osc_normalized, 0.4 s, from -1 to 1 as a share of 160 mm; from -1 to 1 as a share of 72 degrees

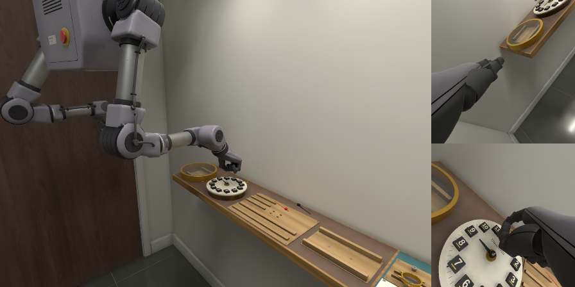R 349 -300 63, 0 0 -100, 99 -13 0, 0, tips 33 78 94, 27 111 121, 5 40 65, -11 38 59, -27 35 57. L 241 239 108, 0 0 -100, -82 57 0, 29, tips 56 -104 75, 30 -143 96, 5 -153 102, -20 -145 97, -44 -123 85. Base. Camera -405 -804 466, 77 58 -28, 60 -80 0

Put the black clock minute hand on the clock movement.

[-0.001, -0.377, -0.027, 0.001, 0.000, -0.114, 1.00, 0.000, 0.000, 0.000, 0.000, 0.000, 0.000, 0.000, 0.000, 0.000, 0.000, 0.000, 0.000, 0.000, 0.000, 0.000, 0.000, 0.000, 0.000, 0.000, 0.000, 0.000, 0.40, 0.000, 0.000, 0.000, 0.000, 0.000, 0.000, 0.000, 0.000, 0.000, 0.000, 0.000, 0.000, 0.000, 0.000, 0.000, 0.000, 0.000, 0.000]
